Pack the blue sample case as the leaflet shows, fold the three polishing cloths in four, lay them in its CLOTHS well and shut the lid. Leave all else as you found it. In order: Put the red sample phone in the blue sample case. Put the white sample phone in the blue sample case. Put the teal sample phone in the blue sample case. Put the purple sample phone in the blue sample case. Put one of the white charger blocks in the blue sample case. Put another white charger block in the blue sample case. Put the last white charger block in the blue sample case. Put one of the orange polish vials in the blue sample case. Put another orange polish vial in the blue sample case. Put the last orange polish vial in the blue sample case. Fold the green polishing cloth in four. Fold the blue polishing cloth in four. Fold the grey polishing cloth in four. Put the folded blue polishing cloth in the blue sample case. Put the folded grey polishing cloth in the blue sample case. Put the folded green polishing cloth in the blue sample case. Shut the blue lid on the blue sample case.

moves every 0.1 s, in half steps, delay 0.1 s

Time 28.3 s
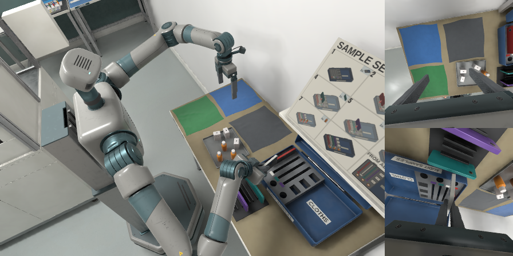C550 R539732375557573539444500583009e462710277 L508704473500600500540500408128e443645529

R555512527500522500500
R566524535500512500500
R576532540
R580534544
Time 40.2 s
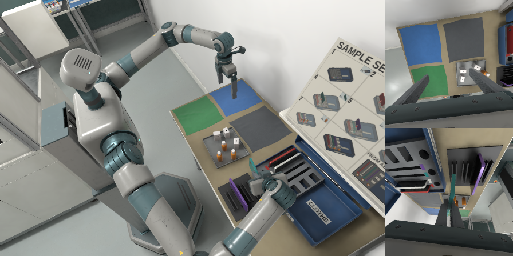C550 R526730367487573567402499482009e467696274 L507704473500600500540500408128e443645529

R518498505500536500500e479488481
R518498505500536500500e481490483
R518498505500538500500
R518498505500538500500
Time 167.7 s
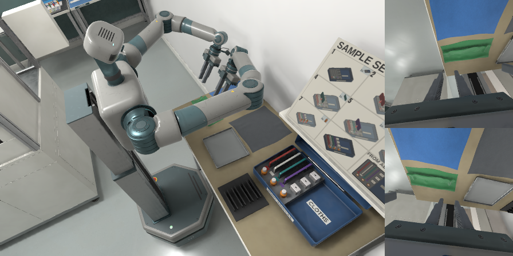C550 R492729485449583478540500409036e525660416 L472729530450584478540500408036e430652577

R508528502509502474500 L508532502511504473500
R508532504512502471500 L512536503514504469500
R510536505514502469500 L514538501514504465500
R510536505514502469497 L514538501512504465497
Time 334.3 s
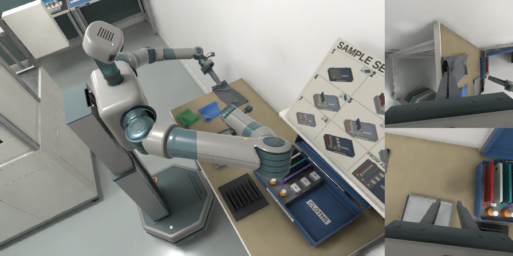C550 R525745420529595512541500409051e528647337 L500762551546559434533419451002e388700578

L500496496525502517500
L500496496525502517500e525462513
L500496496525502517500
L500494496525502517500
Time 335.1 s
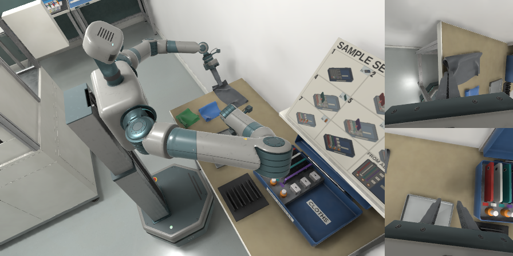C550 R525745420529595512541500409051e528647337 L500761551531584454546445430002e395689582

L500494496525502517500
L500494496527502517500
L498496498527502515500
L500496496527502515500
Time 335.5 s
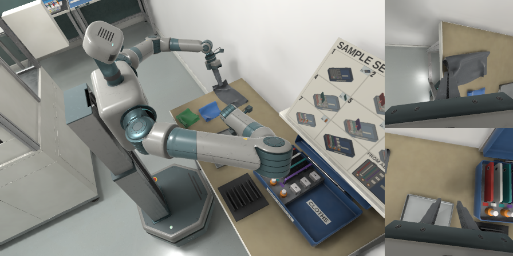C550 R525745420529595512541500409051e528647337 L501761550521592467550461423002e401686582

L500500498527502515500
L500500496527502515500
L500502496527502515500
L500502496525502515500
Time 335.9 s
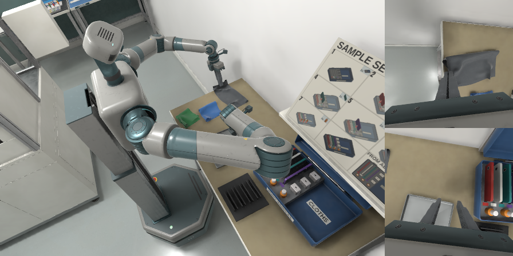C550 R525745420529595512541500409051e528647337 L501761550512598482552479417002e409684580

L500500494525502513500
L500500494527504513500
L500500496527504513500
L500500496527504515500
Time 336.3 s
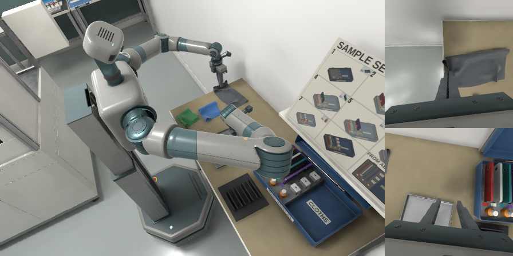C550 R525745420529595512541500409051e528647337 L501762549504600498551496414002e417684578

L500500496527502515500
L500498496527502515500e562492471
L500498496527502515500e564482471
L500496496527502513500
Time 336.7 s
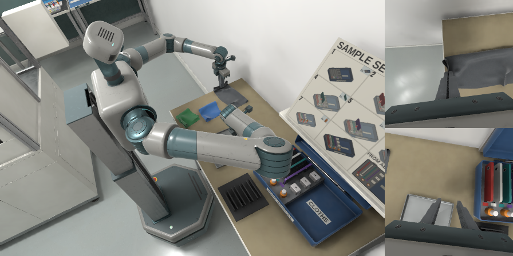C550 R525745419529595512541500409051e528647336 L501762548494599513550514414002e427683574

L500498496527502513500
L500498496525502515500
L500498496525502515500
L500496496527504515500
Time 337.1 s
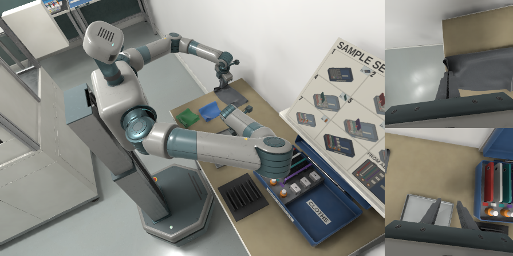C550 R525745419529595512541500409051e528647337 L502762548486595529547532417002e436681569

L500496496527504513500
L500496494527504513500e554498457
L500496494525502515500e556488455
L502494494527502515500e561478451
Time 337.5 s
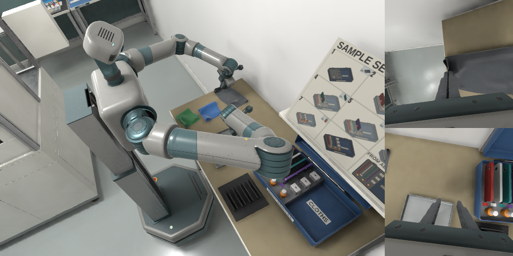C550 R525745419529595512541500409051e528647336 L502762547479588543541548423002e445681562

L502494494527502513500e565472447
L500494494527502513500e563472445
L502494496527502513500e561474441
L502494496525502515500e559478437
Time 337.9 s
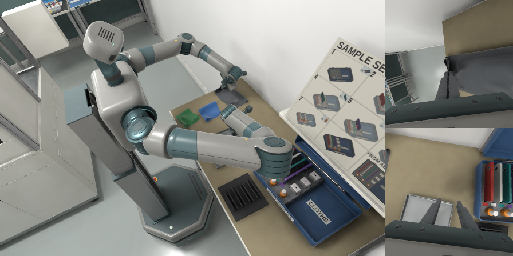C550 R525745419529595512541500409051e528647336 L503761546472577557536563431002e455677554

L502494492525502515500e555484433
R498498500 L509494480519502511500e556486429
L520494465516502507500e554486425
L529496447508502504500e550494422
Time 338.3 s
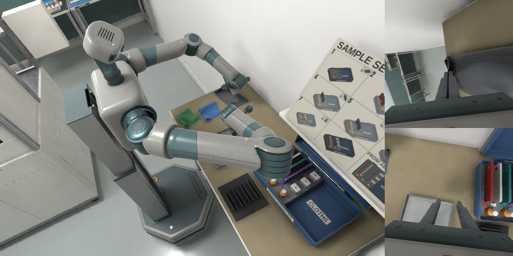C550 R525745419529595512541500409051e528647336 L504761544467567567529575440002e465674544

L537498434
L540498428
L538500430
L527498451
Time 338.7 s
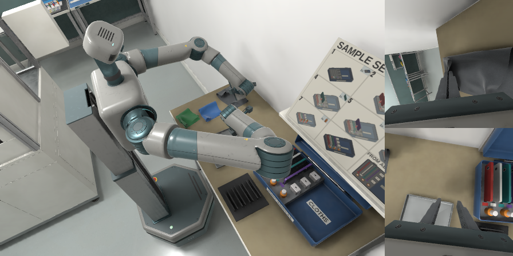C550 R525745419529595512541500409051e528647336 L511761533466564569528577442002e473673531

hold
hold
L498500500
hold
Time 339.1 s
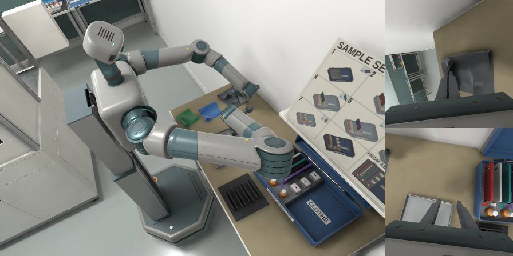C550 R525745419529595512541500409051e528647337 L514761528467564569528576442002e475675525

hold
L511498475
L527498451
L538498432
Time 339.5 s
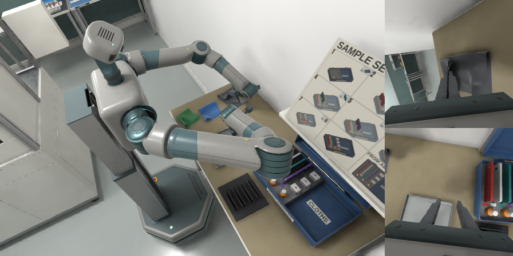C550 R525745419529595512541500409051e528647336 L515761526467565569528576442002e476675524

L540498428
L538498432e523512411
L531498441
L524498455
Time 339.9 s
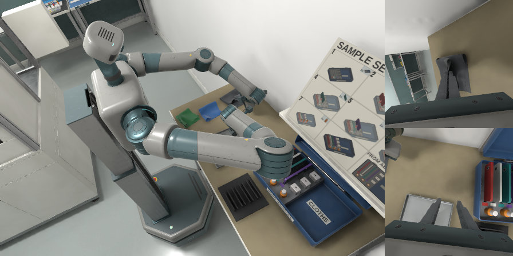C550 R525745419528595512541500409051e528647336 L522761514466564569528577442002e480678510

L516498469
L509498482
L502498492
hold
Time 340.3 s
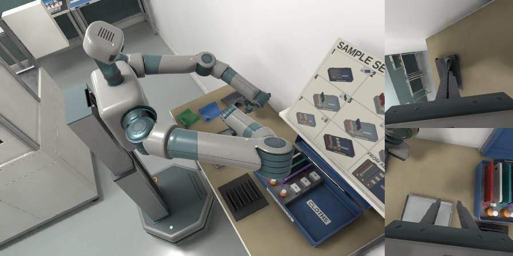C550 R525745419529595512541500409051e528647337 L525761509467564569528577442002e482679501

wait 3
L496498502
L496498504
L496498506
hold
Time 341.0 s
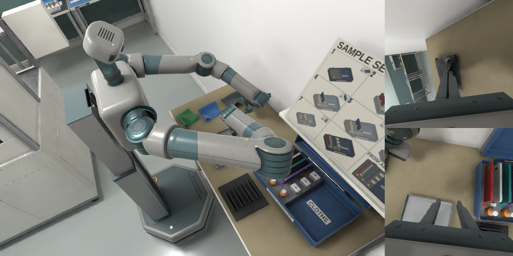C550 R525745419529595512541500409051e528647337 L525761509467564569528576442002e482679501

hold
hold
L498498498
L498500496500500500510
L498500494500500500508
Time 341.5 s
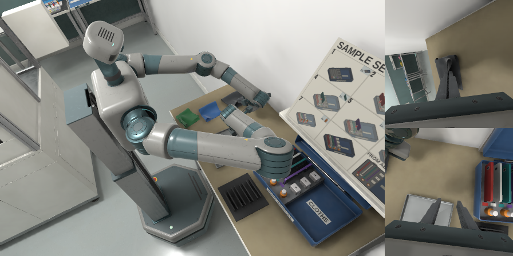C550 R525745419529595512541500409051e528647337 L525761509467564569528576442002e482679502

hold
L498498498
L498498500500500498510
hold
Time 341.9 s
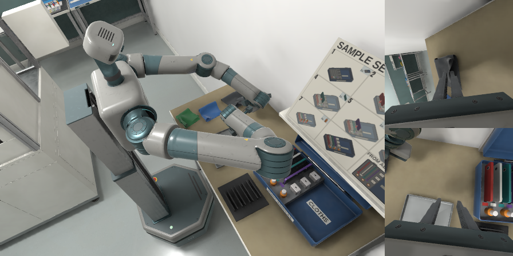C550 R525745419529595512541500409051e528647337 L525761508467564569528577442010e482679501

L498496500
L498494496498500500500
L500492494496500500500
hold
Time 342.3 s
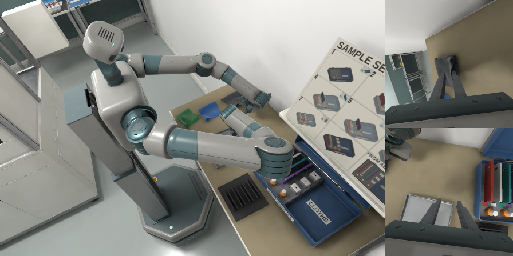C550 R525745419529595512541500409051e528647337 L526761508467565569528576442020e482679501

L498496500498500498503
hold
hold
hold
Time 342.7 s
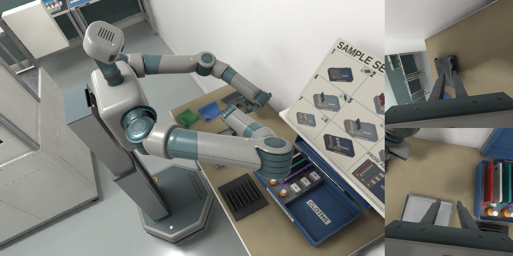C550 R525745419529595512541500409051e528647337 L526760508468566568529575441023e482679501

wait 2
L498492494496500498500
L503486488492500498500
L507478478488500495500
L507472474482500493500
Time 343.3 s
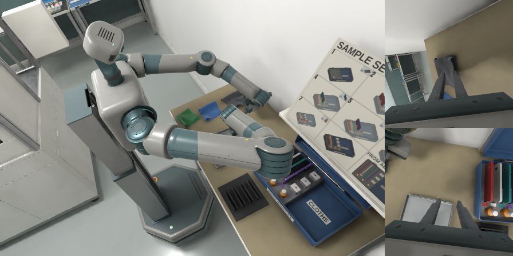C550 R525745419529595512541500409051e528647337 L527759506468568566529573439023e482678502

L501468478476500491500
L493464488473498489500
L484466499470498490500e484458583
L478466507468498490500
